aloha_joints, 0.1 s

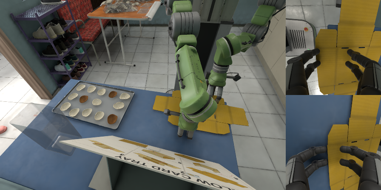R joints -14 38 26 15 142 123 -30, 545 -62 13, -34 -1 -94, -94 -2 34, 29, tips 18 -23 131, 18 23 130, -18 23 130, -18 -23 130. L joints -32 -31 44 94 132 122 -10, 374 45 23, 19 1 -98, 98 2 19, 70, tips 18 43 145, 18 -43 146, -18 -44 145, -18 42 146. Torso joints 707. Base. Camera 901 -126 555, -65 -21 -73, -26 96 -5
[-0.563, -0.540, 0.772, 1.644, 2.302, 2.125, -0.176, 0.56, 0.018, 0.043, 0.145, 0.018, -0.043, 0.146, -0.018, -0.044, 0.145, -0.018, 0.042, 0.146, -0.244, 0.666, 0.458, 0.270, 2.475, 2.146, -0.518, 0.23, 0.018, -0.023, 0.131, 0.018, 0.023, 0.130, -0.018, 0.023, 0.130, -0.018, -0.023, 0.130, 0.707, 0.000, 0.000, 0.000]

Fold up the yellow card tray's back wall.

[-0.596, -0.570, 0.730, 1.703, 2.318, 2.028, -0.093, 0.55, 0.018, 0.043, 0.146, 0.018, -0.044, 0.146, -0.018, -0.043, 0.145, -0.018, 0.042, 0.146, -0.246, 0.623, 0.491, 0.297, 2.458, 2.173, -0.530, 0.24, 0.018, -0.023, 0.131, 0.018, 0.023, 0.130, -0.018, 0.023, 0.130, -0.018, -0.023, 0.130, 0.709, 0.000, 0.000, 0.000]
